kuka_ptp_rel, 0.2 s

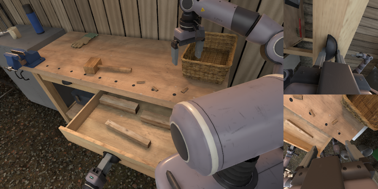R joints 144 6 -129 51 -32 106 -146, 466 -124 396, 0 0 -100, 0 -100 0, 94. L joints 75 92 -126 115 -135 -47 -78, 367 304 48, 69 -73 0, 0 0 100, 33. Torso joints 214. Camera -30 208 763, 70 -18 -69, -34 -93 -11

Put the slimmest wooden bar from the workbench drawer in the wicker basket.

L: PTP_REL {A1 -0.29, A2 0.94, A3 0.04, A4 -0.10, A5 -1.15, A6 -0.61, A7 0.83}
L: GRIP(23.1)
